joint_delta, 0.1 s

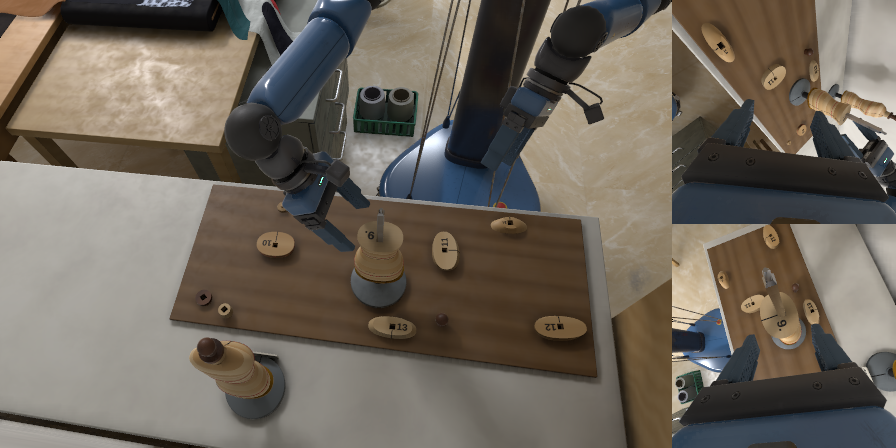R joints 9 46 48 36 -98 85, 681 -177 226, 1 59 -81, 100 0 2, 72. L joints -26 -8 121 -2 -74 -89, 475 30 204, 59 -25 -77, 69 -34 64, 79. Torso joints 803. Base. Camera 1021 -45 891, -44 -20 -88, -31 95 -6

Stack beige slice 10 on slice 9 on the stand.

R548422580528572628519 L501500500500500499500 B500500500
